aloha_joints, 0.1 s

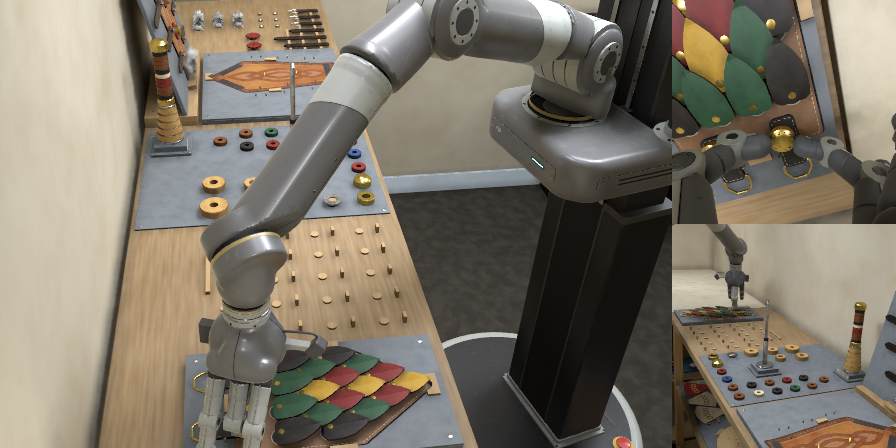R joints -18 63 9 63 -25 61 -46, 720 284 47, 3 4 -100, 55 83 5, 20, tips 0 -25 158, 30 115 164, 0 19 160, -30 114 166. Torso joints 829. Base. Camera 864 953 861, -30 -75 -59, -93 36 2
[-0.316, 1.100, 0.154, 1.091, -0.430, 1.070, -0.807, 0.13, 0.000, -0.025, 0.158, 0.030, 0.115, 0.164, 0.000, 0.019, 0.160, -0.030, 0.114, 0.166, 0.829, 0.000, 0.000, 0.000]

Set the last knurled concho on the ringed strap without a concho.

[-0.314, 1.100, 0.155, 1.093, -0.427, 1.064, -0.806, 0.11, 0.000, -0.024, 0.158, 0.030, 0.115, 0.164, 0.000, 0.017, 0.159, -0.030, 0.120, 0.160, 0.829, 0.000, 0.000, 0.000]
